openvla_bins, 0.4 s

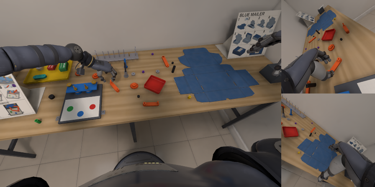R 429 -116 400, 0 56 83, -14 -82 55, 96, tips 15 -12 123, 21 106 124, 4 106 125, -13 107 122, -28 104 102. L -188 -82 668, 0 56 83, -96 22 -16, 32, tips 15 -23 125, 24 -70 125, 6 -70 125, -10 -40 66, -21 -39 60. Base. Camera 1395, 0 -56 -83

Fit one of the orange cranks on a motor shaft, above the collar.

128 128 128 128 128 128 255 128 128 128 128 128 128 128 128 128 128 128 128 128 128 128 154 130 142 129 139 142 85 128 128 128 128 128 128 128 128 128 128 128 128 128 128 128 128 128 128
